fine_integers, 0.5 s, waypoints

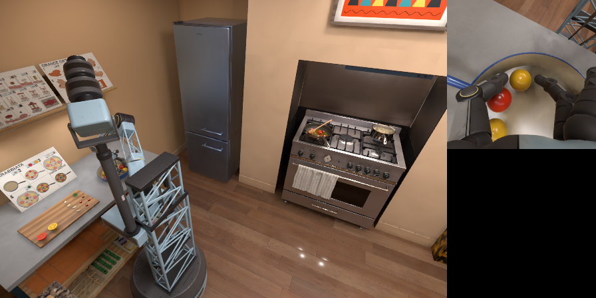R 620 -257 33, -60 -23 -76, -45 89 9, 53, tips 0 -39 176, 30 124 158, 0 37 178, -30 124 157. Base. Camera -881 619 1288, 41 -71 -57, -87 -50 0
62020,-25704,3292,6031,-23644,1030,5314,0,-3923,17590,3034,12357,15772,0,3721,17840,-3034,12423,15717,0,0,0

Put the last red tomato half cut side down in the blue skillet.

61665,-23545,5967,5844,-24137,811,5858,0,-4323,17590,3034,12426,15693,0,4021,17840,-3034,12445,15705,-1,1,0
